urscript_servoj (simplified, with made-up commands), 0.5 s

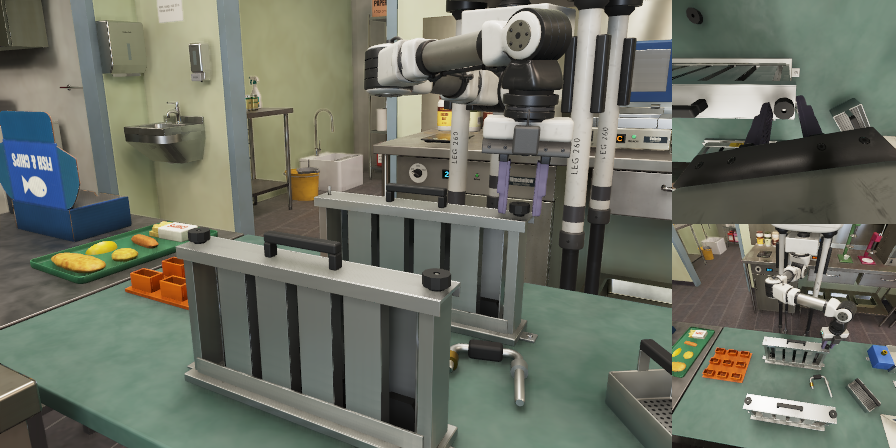R joints 16 97 -85 86 -84 97 -129, 747 252 198, 1 -3 -100, -33 94 -3, 34. Torso joints 676. Base. Camera 1484 522 387, -75 -61 -27, -63 78 -3
servoj([0.2839, 1.6911, -1.4797, 1.5030, -1.4741, 1.6967, -2.2514])
rq_move(177)
set_torso([0.676])
set_base([0.000, 0.000, 0.0000])

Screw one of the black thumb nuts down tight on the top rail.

servoj([0.2863, 1.6862, -1.4741, 1.5096, -1.4859, 1.6941, -2.5587])
rq_move(255)
set_base([0.000, 0.000, 0.0001])
